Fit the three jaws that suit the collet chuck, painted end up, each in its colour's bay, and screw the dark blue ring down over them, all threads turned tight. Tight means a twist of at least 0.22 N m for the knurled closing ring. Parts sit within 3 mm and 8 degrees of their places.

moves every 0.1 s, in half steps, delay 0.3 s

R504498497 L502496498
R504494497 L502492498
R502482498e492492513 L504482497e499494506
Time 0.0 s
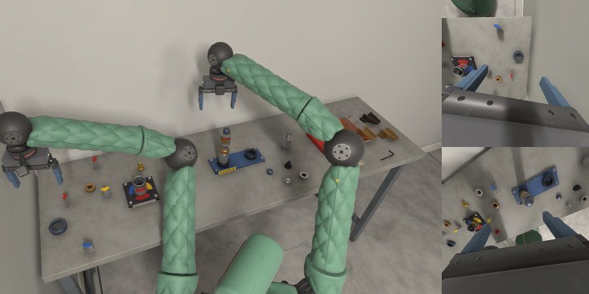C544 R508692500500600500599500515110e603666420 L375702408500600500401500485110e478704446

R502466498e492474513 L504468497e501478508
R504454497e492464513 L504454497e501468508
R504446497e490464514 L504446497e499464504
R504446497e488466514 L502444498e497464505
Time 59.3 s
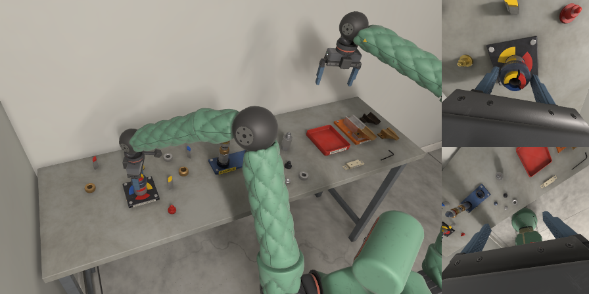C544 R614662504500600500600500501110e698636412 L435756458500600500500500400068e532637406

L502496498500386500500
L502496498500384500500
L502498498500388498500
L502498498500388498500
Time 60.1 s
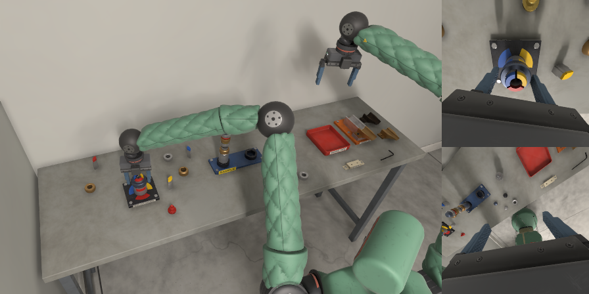C544 R614662504500600500600500501110e698636412 L435756458500600500596499527068e553660443

L502496498500388498500
L502498498500388498500e505570548
L501498496500386500500
L501496496500386500500
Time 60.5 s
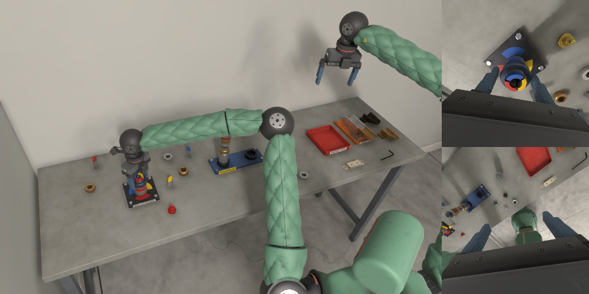C544 R614661504500600500600500501110e698636412 L435756458500600500540500592068e558674455

L502496498500384498500e500568538
L502498500500384498500
L502498498500388500500e497562531
L502498498498402500500
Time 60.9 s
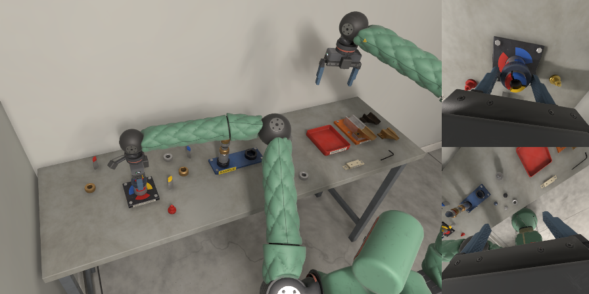C544 R614662504500600500600500501110e698636412 L435756458500600501467499594068e560688464

L502496498500420500500
L502496498500452500500
L501496496500480498500
hold
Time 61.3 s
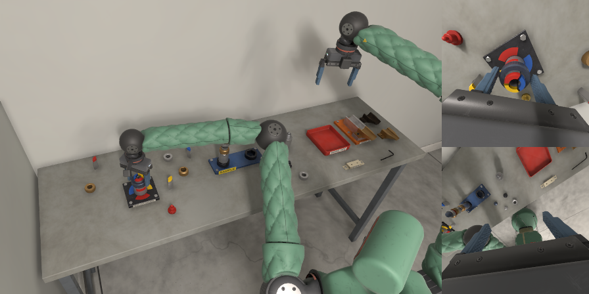C544 R614662504500600500600500501110e698636412 L435756458500600500404500527068e560700470

L502496498500500500500
L502496498500500502460
L502496498500504500460
L504496499500512500460
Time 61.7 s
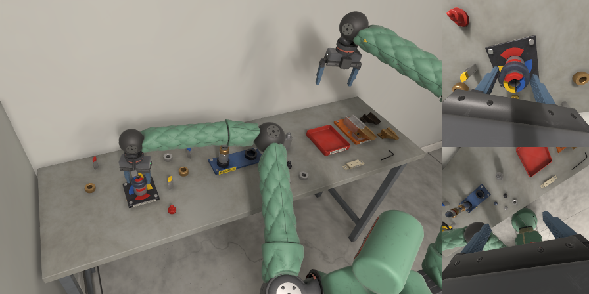C544 R614662504500600500600500501110e698636412 L435756458500600500400500506068e559703472

L500496498500532500460
L502496498500560500490e500476490
L502496498502584502490
L502496500502600500490
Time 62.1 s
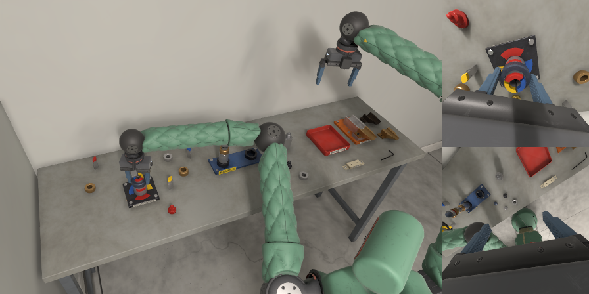C544 R614662504500600500600500501110e698636412 L435756458500600500400500508060e559703472

L502496498500606500500e499456478
L502496498500606502500
L504496497502608500500
L504496497502608500500e493450469
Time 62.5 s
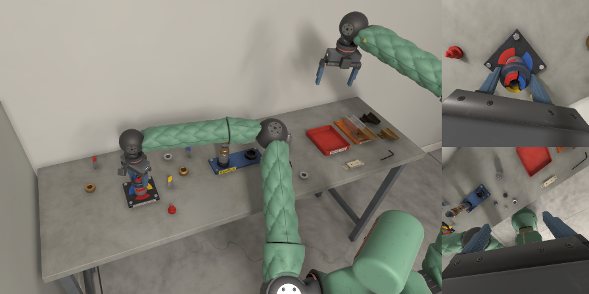C544 R614662504500600500600500501110e698636412 L435756458500600500417500555060e559694468

L504496497502610500500
L504494497502606500500
L503494495502608500500e486444460
L503494495502610500500
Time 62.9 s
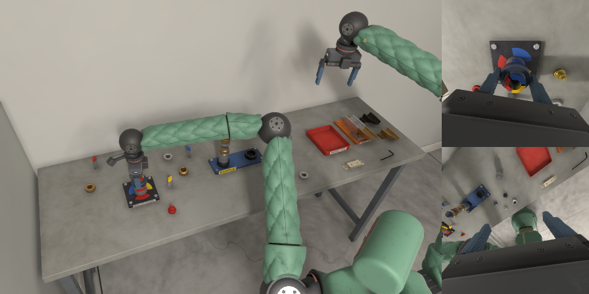C544 R614662504500600500600500501110e698636412 L434756458500600500494500600060e559682461

L503494495502608500500
L503494495502608500500e474444449
L503494495502608500500
L503494493500606500500
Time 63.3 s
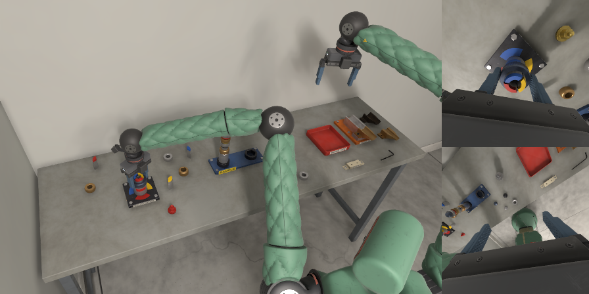C544 R614662504500600500600500501110e698636412 L435756459500600500569500572060e557669451

L503494493500610500500e460448437
L501494494500608500500
L501494494500608500500
L501494496500610500500
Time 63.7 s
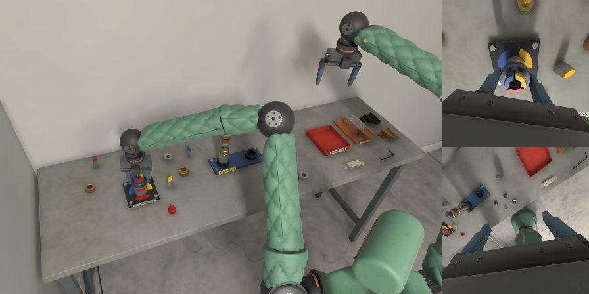C544 R614662504500600500600500501110e698636412 L435756459500600500600500499060e552656439

L502494498500598500500
L504492499502582500500
L504492499500564500500
L504494497500544502500
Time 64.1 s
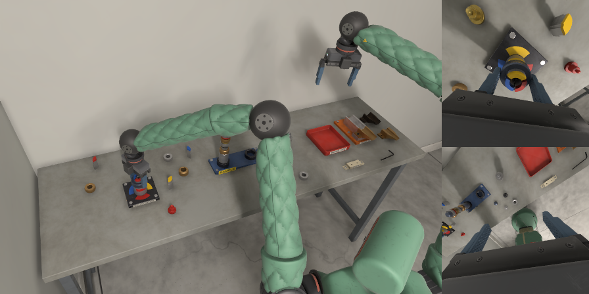C544 R614661504500600500600500502110e698636412 L434756458500600500568500427060e543644422

L504494497502528502500
L502494498500518500500
L502494498500510500500
hold
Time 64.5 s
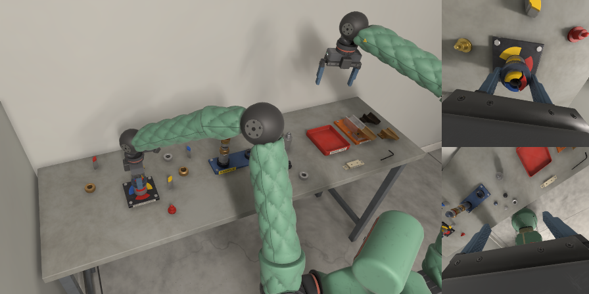C544 R614662504500600500600500501110e698636412 L435756458500600500528500404060e536639412

hold
L502496498502504500520
hold
hold
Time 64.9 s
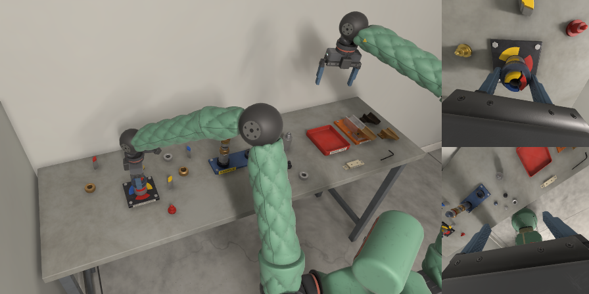C544 R614662504500600500600500501110e698636412 L435756458500600500521500402060e535639410

hold
L502496498
hold
L502492498
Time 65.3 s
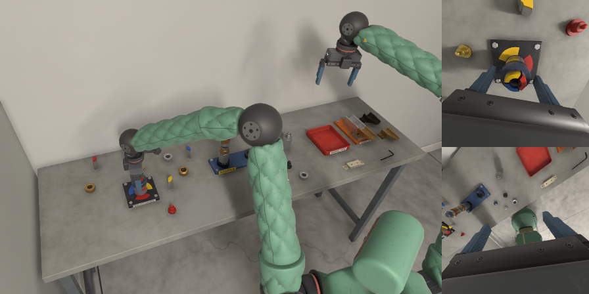C544 R614661504500600500600500501110e698636412 L435756458500600500520500402080e535638410

L502474498
L504452497
L509422495
L521404489
